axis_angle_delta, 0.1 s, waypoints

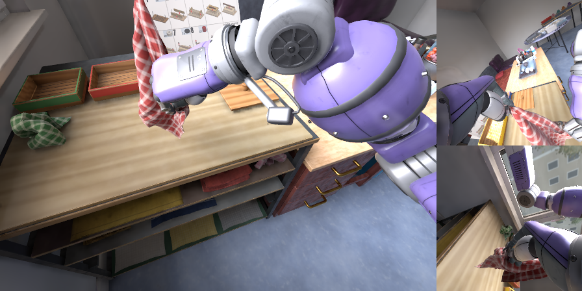R 474 73 219, 54 24 -81, -21 97 14, 0, tips 15 57 120, 23 58 127, 3 46 122, -13 47 122. L 562 125 371, 12 -13 -98, -70 70 -18, 0, tips 12 -52 120, 22 -49 125, 3 -52 128, -13 -47 122. Base. Head 0 50. Camera 196 0 436, 64 0 -77, 0 -100 0

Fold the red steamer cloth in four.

right position: 1.5 -0.3 -1.2; rotation: 0.01 -0.10 -0.99 2.2; thumb: 0.6 2.8 -2.0; index: -0.4 -3.1 -1.5; middle: 0.2 -0.5 -0.3; ring: 0.0 0.1 0.0
left position: -0.5 -0.8 0.4; rotation: -0.08 -0.11 0.99 0.8; thumb: 0.9 -3.0 -2.0; index: -0.5 2.6 -1.4; middle: 0.3 1.7 -0.9; ring: 0.0 -0.1 0.0
base: 0.0 0.1 -0.1
head: -0.7 0.1
